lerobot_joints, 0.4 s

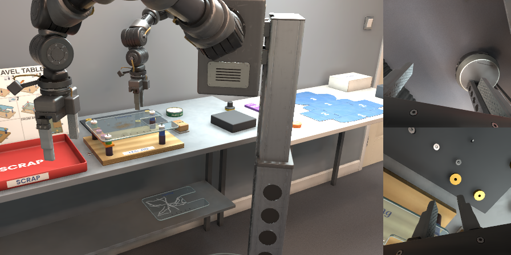R joints 96 37 -122 118 -63 -8 -8, 435 -265 949, 0 0 -100, -7 -100 0, 34. L joints -30 120 17 118 -63 15 134, 396 495 1102, 0 0 -100, 0 -100 0, 110. Torso joints 840. Base. Camera -4 1234 1453, 13 -92 -36, -99 -15 2
{"right_j1.pos": 96.2, "right_j2.pos": 36.9, "right_j3.pos": -121.8, "right_j4.pos": 118.0, "right_j5.pos": -62.8, "right_j6.pos": -8.0, "right_j7.pos": -8.5, "right_grip.pos": 31, "left_j1.pos": -30.3, "left_j2.pos": 120.1, "left_j3.pos": 16.6, "left_j4.pos": 118.5, "left_j5.pos": -62.8, "left_j6.pos": 14.6, "left_j7.pos": 134.3, "left_grip.pos": 100, "t1.pos": 839.9, "forward.pos": 0.0, "left.pos": 0.0, "turn_left.pos": 0.0}

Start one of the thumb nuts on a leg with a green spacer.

{"right_j1.pos": 90.7, "right_j2.pos": 37.1, "right_j3.pos": -125.5, "right_j4.pos": 109.1, "right_j5.pos": -56.6, "right_j6.pos": -10.3, "right_j7.pos": -28.8, "right_grip.pos": 31, "left_j1.pos": -30.3, "left_j2.pos": 119.9, "left_j3.pos": 16.5, "left_j4.pos": 118.4, "left_j5.pos": -62.8, "left_j6.pos": 14.5, "left_j7.pos": 134.2, "left_grip.pos": 100, "t1.pos": 840.6, "forward.pos": -0.1, "left.pos": 0.0, "turn_left.pos": 0.0}
